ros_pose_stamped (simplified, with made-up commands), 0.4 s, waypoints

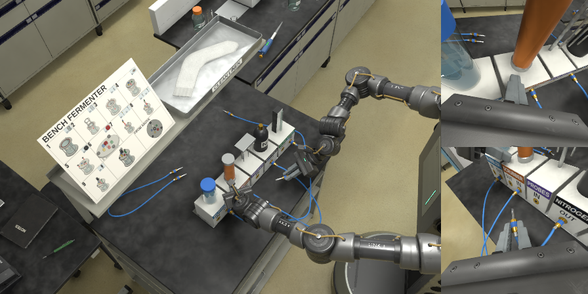R 589 -69 119, 65 41 -64, 53 -85 0, 13. L 791 45 130, 45 -65 -61, -83 -56 -1, 0. Base. Camera 516 830 1659, 20 -52 -83, -96 -27 -7
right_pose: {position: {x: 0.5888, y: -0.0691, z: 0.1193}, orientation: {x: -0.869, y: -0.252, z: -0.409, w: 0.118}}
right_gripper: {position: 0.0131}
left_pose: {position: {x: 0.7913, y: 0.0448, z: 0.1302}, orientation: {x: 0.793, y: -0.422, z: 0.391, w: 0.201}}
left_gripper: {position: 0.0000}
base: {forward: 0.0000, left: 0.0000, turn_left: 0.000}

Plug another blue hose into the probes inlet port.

right_pose: {position: {x: 0.6004, y: -0.0546, z: 0.1038}, orientation: {x: -0.897, y: -0.106, z: -0.422, w: 0.073}}
right_gripper: {position: 0.0001}
left_pose: {position: {x: 0.7896, y: 0.0453, z: 0.1133}, orientation: {x: 0.802, y: -0.419, z: 0.378, w: 0.194}}
left_gripper: {position: 0.0001}
base: {forward: -0.0006, left: 0.0000, turn_left: 0.001}
